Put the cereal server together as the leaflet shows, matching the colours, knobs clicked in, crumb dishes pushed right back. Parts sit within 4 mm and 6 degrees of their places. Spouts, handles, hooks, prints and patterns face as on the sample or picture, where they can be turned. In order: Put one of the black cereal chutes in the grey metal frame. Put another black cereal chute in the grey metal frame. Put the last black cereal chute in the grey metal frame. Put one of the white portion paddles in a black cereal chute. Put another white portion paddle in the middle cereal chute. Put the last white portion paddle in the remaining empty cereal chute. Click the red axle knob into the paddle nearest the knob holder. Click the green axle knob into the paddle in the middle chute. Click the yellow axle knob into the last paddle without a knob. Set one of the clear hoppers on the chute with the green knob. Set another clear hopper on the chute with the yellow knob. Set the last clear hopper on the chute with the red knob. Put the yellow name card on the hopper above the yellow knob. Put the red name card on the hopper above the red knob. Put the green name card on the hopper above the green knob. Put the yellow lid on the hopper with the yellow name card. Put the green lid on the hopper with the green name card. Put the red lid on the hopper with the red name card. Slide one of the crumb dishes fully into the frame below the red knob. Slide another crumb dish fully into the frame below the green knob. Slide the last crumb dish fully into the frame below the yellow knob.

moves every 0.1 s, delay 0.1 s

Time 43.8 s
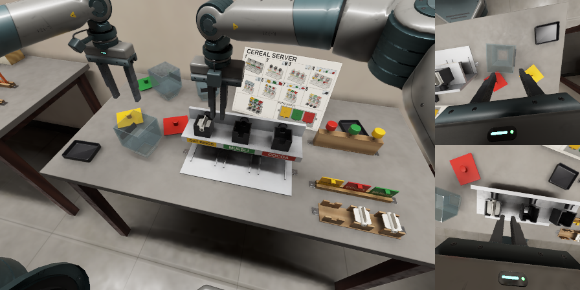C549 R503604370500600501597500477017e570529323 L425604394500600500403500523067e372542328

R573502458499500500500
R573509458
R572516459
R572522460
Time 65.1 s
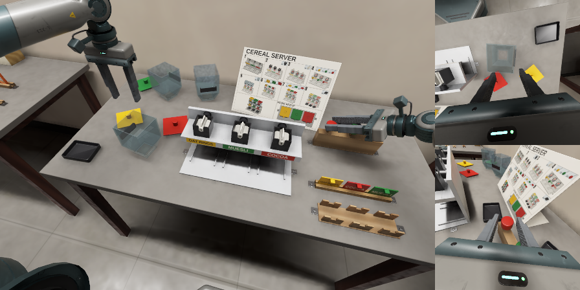C549 R603633395437550559569500573050e647586270 L425604394500600500403500523067e371542328

hold
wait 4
R499499499
hold
hold
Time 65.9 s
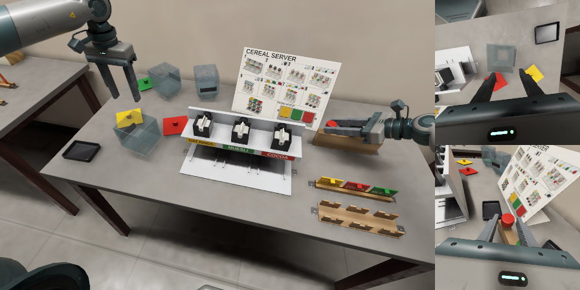C549 R603635395437550560569500573050e646586270 L425604394500600500403500523067e371542328

R499499499
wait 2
R500498499500500500460
R500498499500500500460
R500499499500500500465
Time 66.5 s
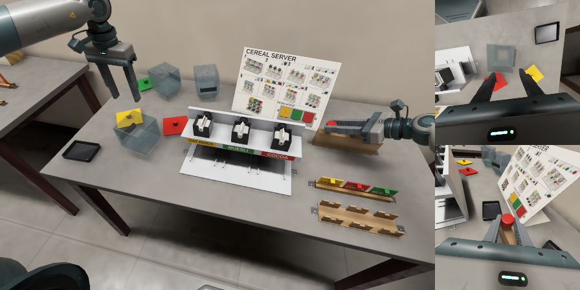C549 R603635395437550560569500573034e646586270 L425604394500600500403500523067e371542328

hold
R500493499
R500481499
R500467499
R500456499
R499451497501500499500
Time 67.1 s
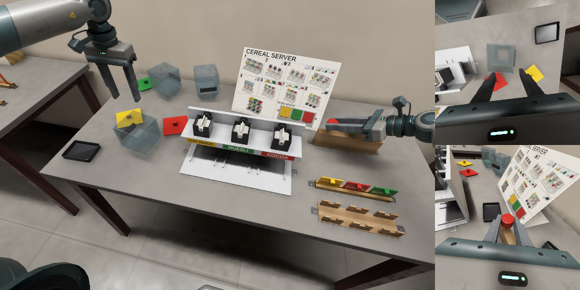C549 R603631395437550560569500573034e647584270 L425604394500600500403500523067e371542328

R498450495502499497500
R492454488505497490500
R485460478510494479500
R477466468514491469500
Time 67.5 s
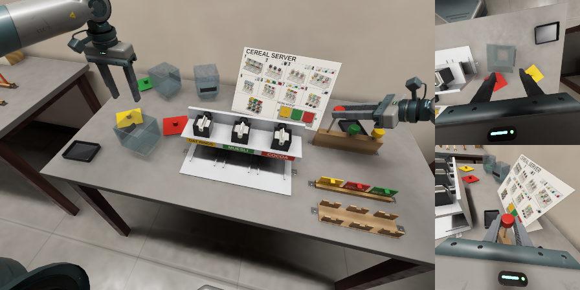C549 R602614393440552560568493573034e653573266 L425604394500600500403500523067e371542328

R473470461516488462500
R470473458515485459500
R469476458513484458500
R469480459511483458500e501467503
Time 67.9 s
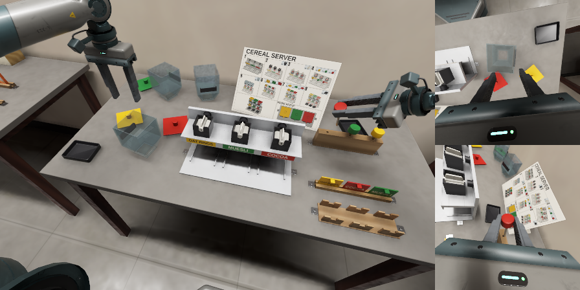C549 R594606383454562563551461576034e657562261 L425604394500600500403500523067e371542328

R469483460509482458500e498469509
R469487460507481457500
R469490460505480457500
R468494460502480457500
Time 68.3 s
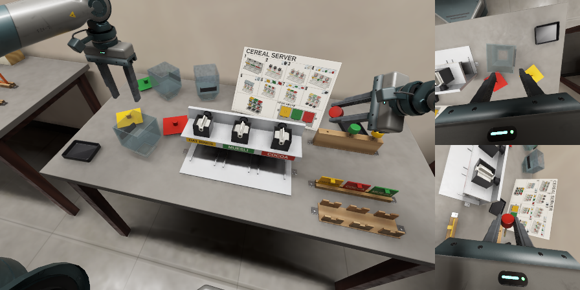C549 R584600370473573563511437577034e657552262 L425604394500600500403500523067e371542328

R467498460500479458500
R467502461497479458500e468469552
R466506461495478458500e458467559
R465509461492478458500
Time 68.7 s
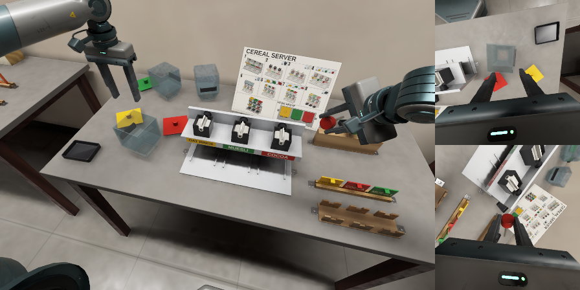C549 R572600356498579561458444572034e648541279 L425604394500600500403500523067e371542328

R465514461490477459500
R465517461487477460500
R464521461485477460500
R463524461483477461500e402476566
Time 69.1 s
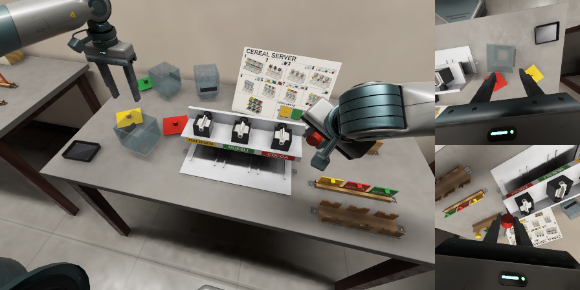C549 R561604344520581555423479560034e627532300 L425604394500600500403500523067e371542328

R462525461481477462500e393472559
R463526463479478464500e387472548
R466525467478480467500e389477536
R473523478480484472500e410490525
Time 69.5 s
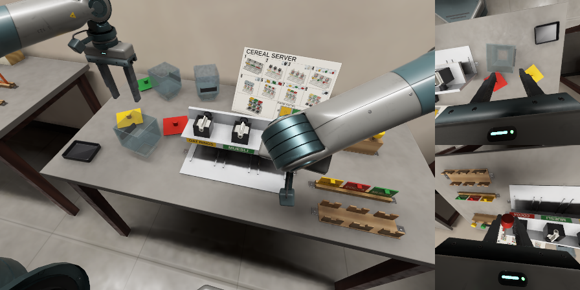C549 R549613332542579546411525538034e592524318 L425604394500600500403500523067e372542328

R484519495485489481500e443500514
R494514506491493489500
R500507508
hold
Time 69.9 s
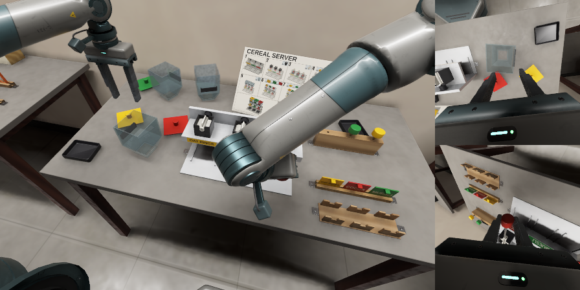C549 R544619330553575539416549521034e578523321 L425604394500600500403500523067e372542328

R500500501
R499499500500500500500
hold
R501499499
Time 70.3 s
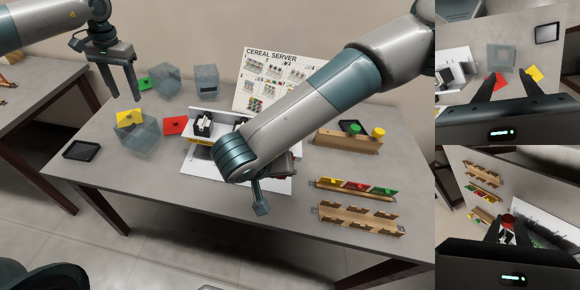C549 R543619331554575539416550520034e577523321 L425604394500600500403500523067e372542328

hold
hold
hold
R502500498
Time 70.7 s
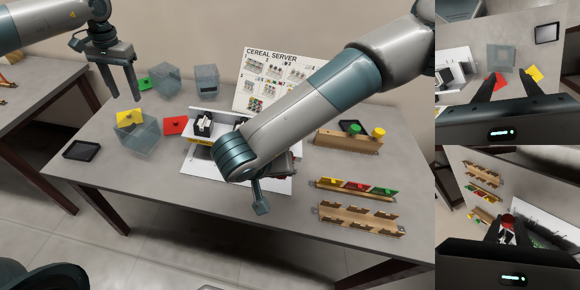C549 R544619331554575539416550520034e577523321 L425604394500600500403500523067e372542328

hold
hold
hold
hold
R501499503501501500500
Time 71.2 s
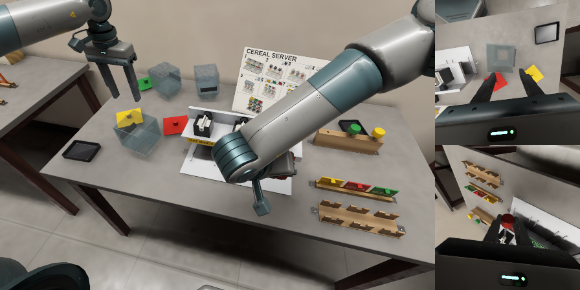C549 R544620331554575539416550520034e578524321 L425604394500600500403500523067e372542328

R503500508
R504500513
R505500516
R506499520
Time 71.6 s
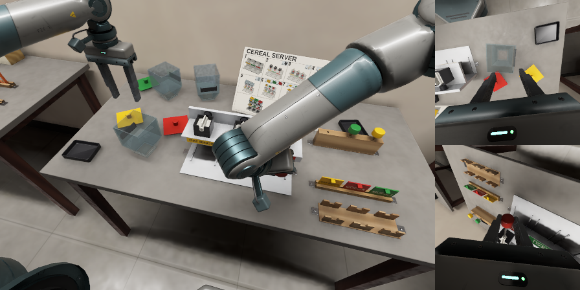C549 R545620335554575539416550521034e579524321 L425604394500600500403500523067e372542328

R506499524
R507499529
R508499531
R507499527
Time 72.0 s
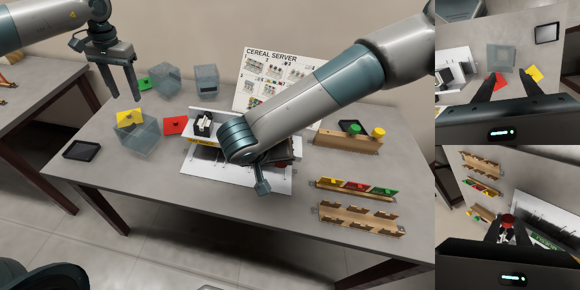C549 R546620342554575538416550521034e581524320 L425604394500600500403500523067e372542328

R506499522
R505499516
R504499514
R504499513
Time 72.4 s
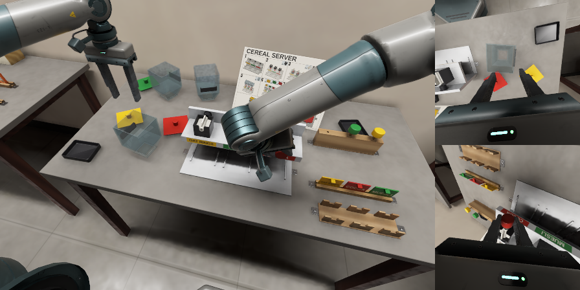C549 R548620349554575539416550521034e583524320 L425604394500600500403500523067e372542328

R504499513
R504499512
R504499511
R504499512
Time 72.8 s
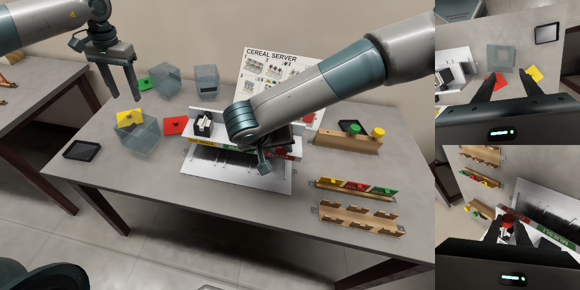C549 R549620353554575538416550521034e584524321 L425603394500600500403500523067e372542329

R504500511
hold
hold
R503500506
R502500502
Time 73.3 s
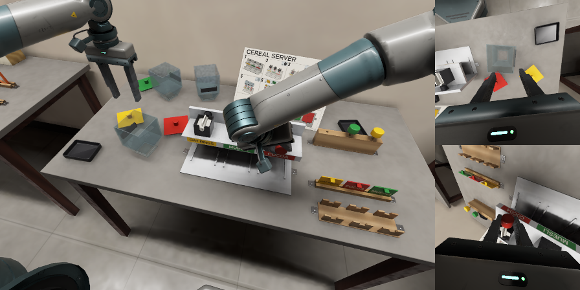C549 R549620354554575538416550521034e584524321 L425603395500600500403500523067e373542329

R501500498
R500500495
R500500495
R500500495
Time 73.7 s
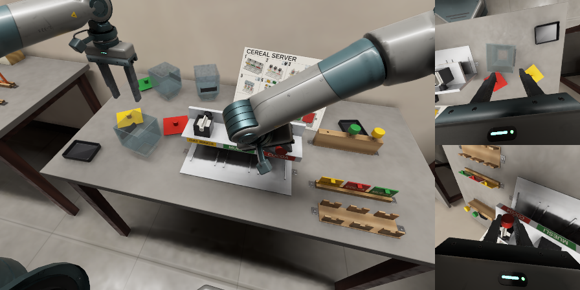C549 R549620352554575538416550521034e584524320 L425604394500600500403500523067e372542328

hold
hold
hold
hold
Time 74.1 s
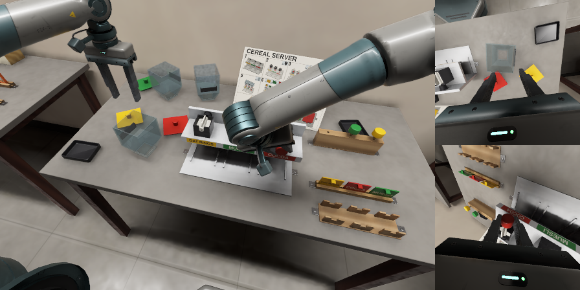C549 R549620352554575538416550521034e584524319 L425604394500600500403500523067e372542327

R501499498
hold
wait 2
R501499499
hold
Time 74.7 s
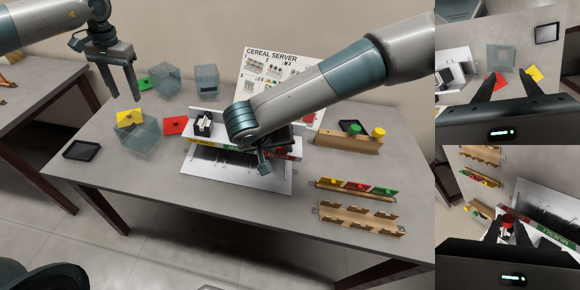C549 R549620352554575538416550521034e584524320 L425604394500600500403500523067e372542328

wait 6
R501499499500500500518
hold
hold
hold
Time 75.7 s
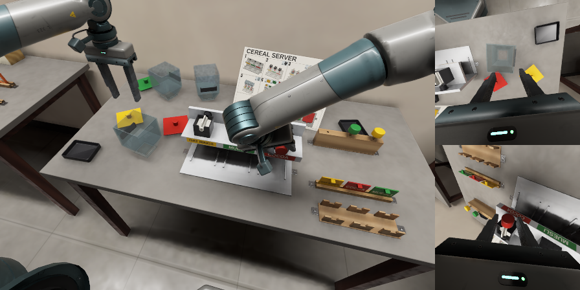C549 R549620352554575538416550521052e584524320 L425604394500600500403500523067e372542328

R499499497
R495495488501500500500
R490491476
R487484465
R490478460501501501500
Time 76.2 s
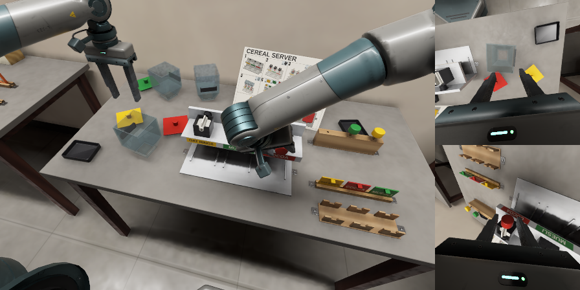C549 R547618348554575539416550521052e582522320 L425604394500600500403500523067e372542328

R511470466504504502500
R537464476506506504500
R560463489509509505500
R572466499510510507506
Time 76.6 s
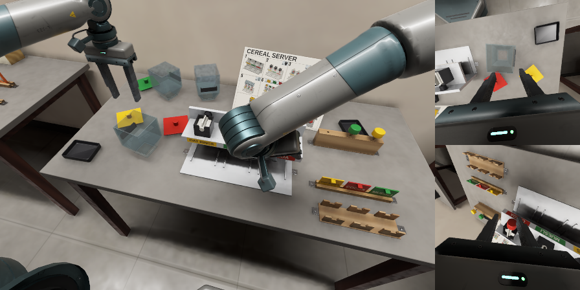C549 R552609339554574540416546527052e592514315 L425604394500600500403500523067e372542328

R576474510511510507500
R576481518511510507500e577493454
R575490528511511507500
R573498536512511507500
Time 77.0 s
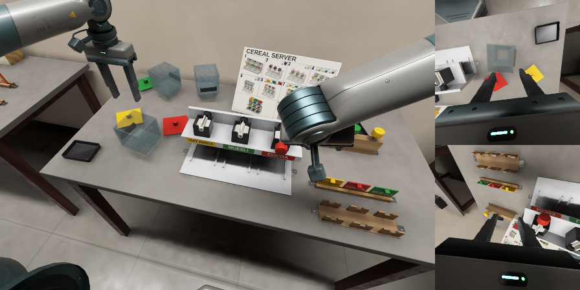C549 R572601341552574543416537539058e611511304 L425603394500600500403500523067e372542328

R569507543512510507500
R565514549511509507500
R560520553511509507500
R557524556510509507500e523530490
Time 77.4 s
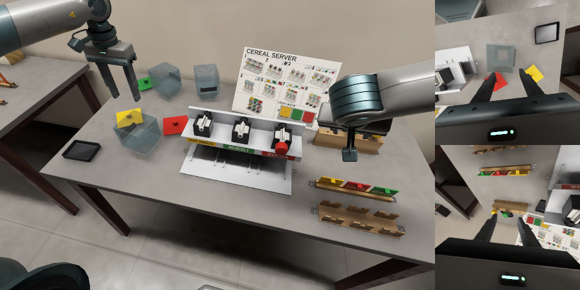C549 R594602354551573546419524553058e629516292 L425603394500600500403500523067e371542328

R555527557510508507500e517532495
R554528558510508507500e512532499
R553527556510507507500e508532502
R549526554510507506500
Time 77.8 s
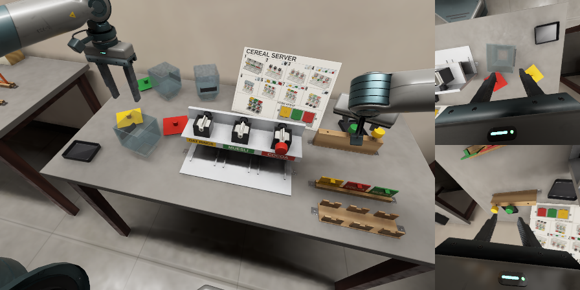C549 R614612375550572548424510564058e637528289 L425604394500600500403500523067e371542328

R538527542508505505500
R525528528506503503500
R513528515
R505528507502501501500
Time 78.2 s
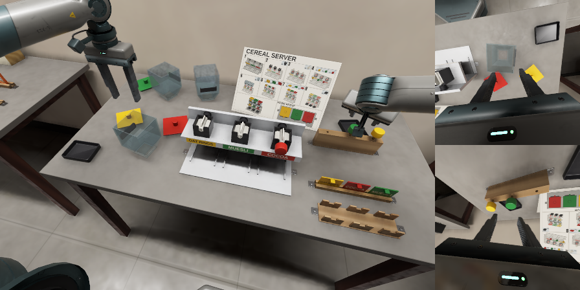C549 R625620387549571551427502568058e637535290 L425604394500600500403500523067e371542327

R501528502
R500528500
R499526499
R499524499
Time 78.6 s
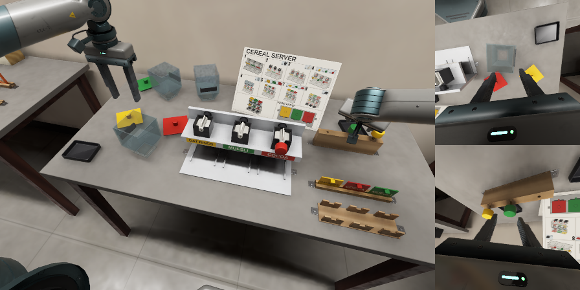C549 R627630389549571551428500569058e636543293 L425604394500600500403500523067e371542328

R500516499
R500509499
hold
hold
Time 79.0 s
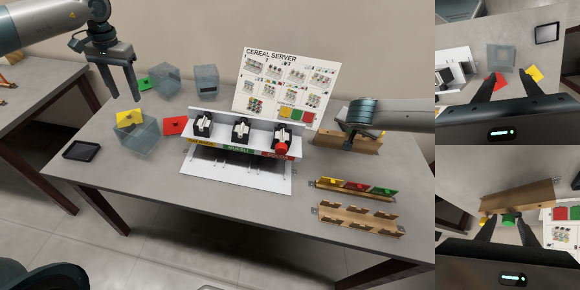C549 R627635389549571551428500569058e636545293 L425604394500600500403500523067e371542327

hold
hold
hold
R500499499
R499499499
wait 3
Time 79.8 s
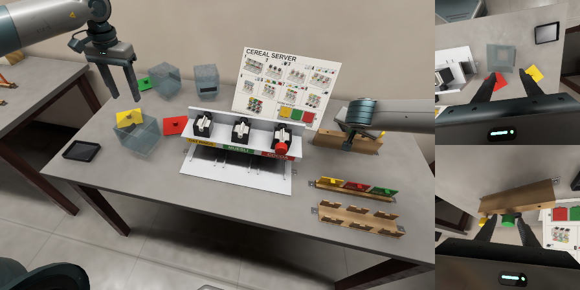C549 R626635389549571551428500569058e636545294 L425604394500600500403500523067e371542328

hold
R500499499500500500460
R500499499500500500460
R500499499500500500460
R501499498500500500490
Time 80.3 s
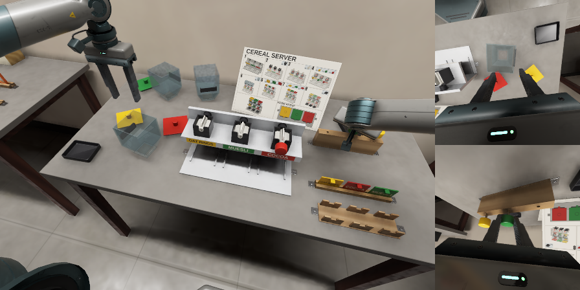C549 R626635390549571551428500569034e636545294 L425604394500600500403500523067e371542328

R501494498500500500490
R501483498500500500490
R501469498
R501458498
R500453498501500500500e502471493
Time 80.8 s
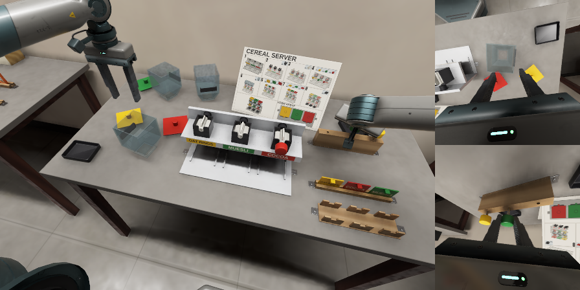C549 R626632389549571551428500569034e636543293 L425604394500600500403500523067e371542327

R498451497501501501500e501470493
R488452491505505505500
R472456480511513512500
R456460470516520519500
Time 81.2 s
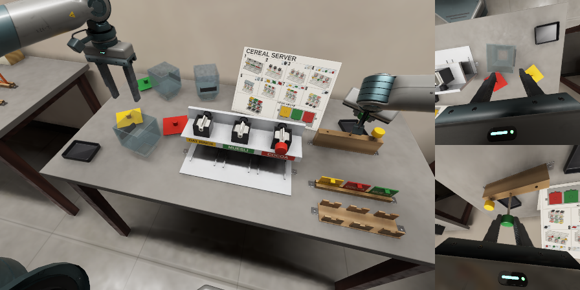C549 R624615388548571552430496571034e638532289 L425604394500600500403500523067e371542327

R445462463520524524500
R440462460521526527500
R438462459521527528500
R437464458521528529500
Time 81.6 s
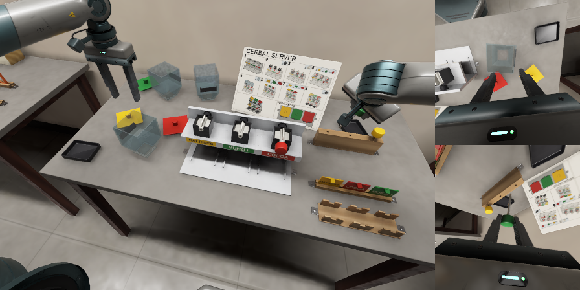C549 R607602377543571555455464582034e640530286 L425603394500600500403500523067e371542328

R436467459520529530500e490497511
R436472460520529530500e485499517
R435477461519529531500e480502522
R434485462519529531500e476508528
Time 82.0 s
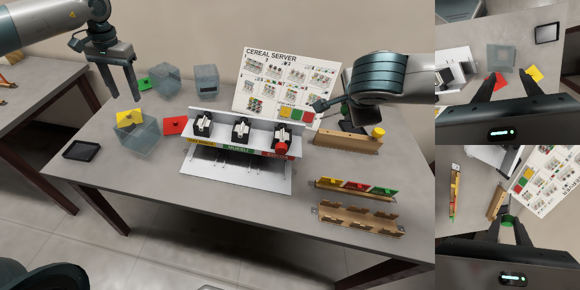C549 R587592364538572559497438578034e636530290 L425604394500600500403500523067e371542328

R434492464518529532500e468505532
R433500466517529532500e460494535
R433506468517529533500e453483535
R433514469516528533500e445487537
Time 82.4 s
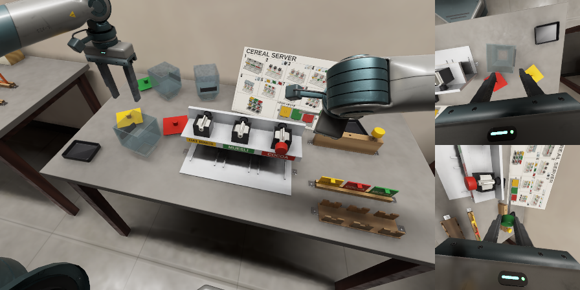C549 R565590353532572562543431558034e625528301 L425604394500600500403500523067e371542328

R433521470515528533500e442506540
R432529472514528534500e436513541
R432535474513528534500e428507539
R432538475513528534500e417497534
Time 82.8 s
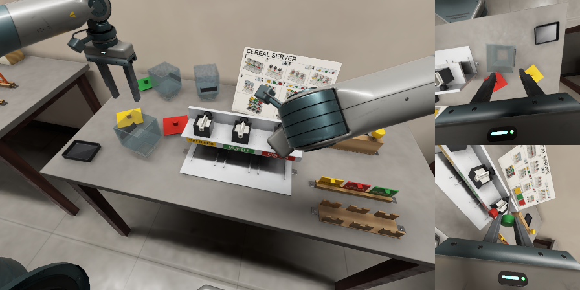C549 R544597344526571565580446527034e605529314 L425604394500600500403500523067e372542328

R432541475512528534500e410492529
R434541477511528534500e410497523
R439540483510527533500e423516519
R452536492508522528500e448531514
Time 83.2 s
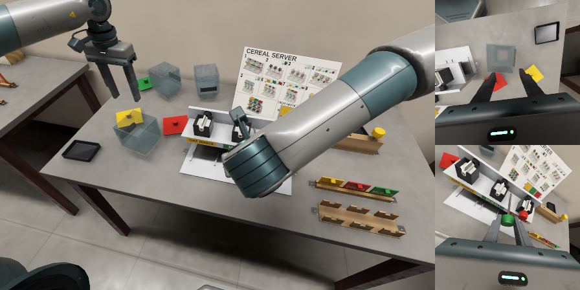C549 R522610337520571568597478494034e576528323 L425604394500600500403500523067e372542328

R471527505505515519500e476530508
R487517511503508511500
R496508510
hold
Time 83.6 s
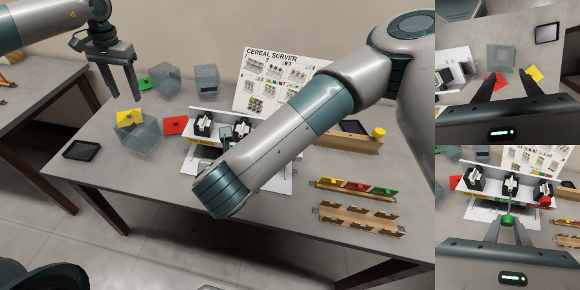C549 R512619338517571569597498477034e570535325 L425604394500600500403500523067e372542328

R500499501
hold
hold
R501498503501499500500
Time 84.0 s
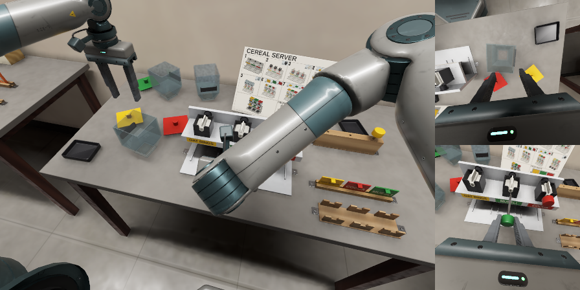C549 R512619339516570569597500477034e571536325 L425603394500600500403500523067e372542328

R502497508501498500500
R503498512
R504498515
R505498519
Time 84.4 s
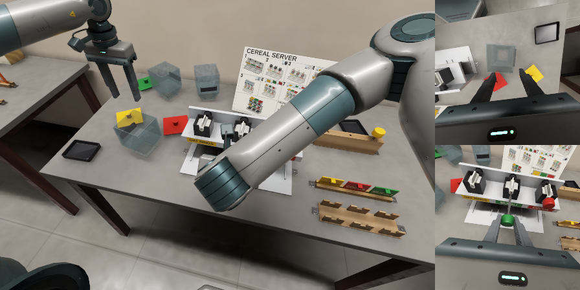C549 R512619341516570570598500478034e572536324 L425603394500600500403500523067e372542328

R506498522e514495498
R507499526e513495497
R508499528
R508499526
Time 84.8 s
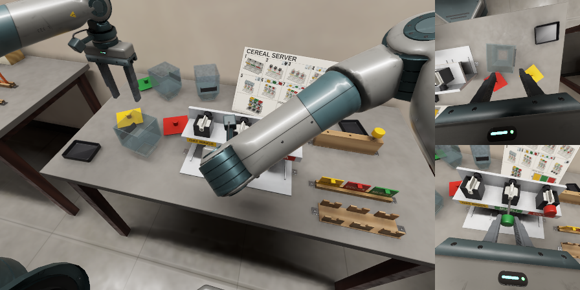C549 R514619348515570570598500478034e576535324 L425604394500600500403500523067e372542328

R507498523
R505498518
R504498515
R503499512
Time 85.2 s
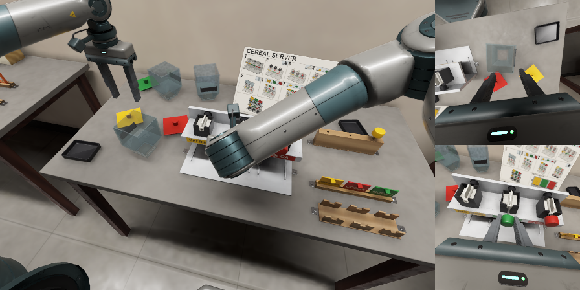C549 R516619357515570570598500478034e580534323 L425604394500600500403500523067e372542328

R503499511501500500500
R503499511e503497499
R504498511e503498499
R504498512e504498499
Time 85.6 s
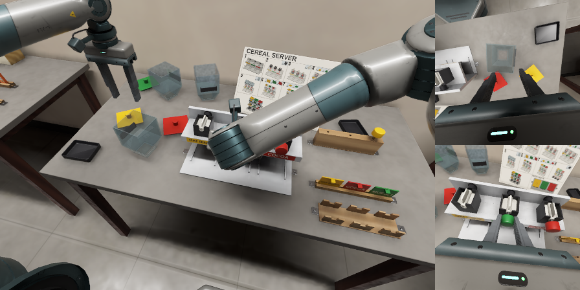C549 R517619361515570570598500478034e581533323 L425603394500600500403500523067e372542328

R504498515
R504498515
hold
hold
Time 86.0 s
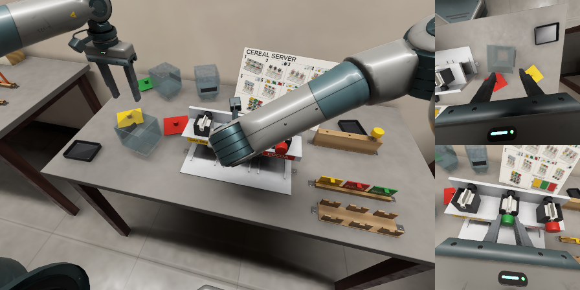C549 R517619362515571569598500478034e582534324 L425603395500600500403500523067e372542329

hold
hold
R503498509
R501498504
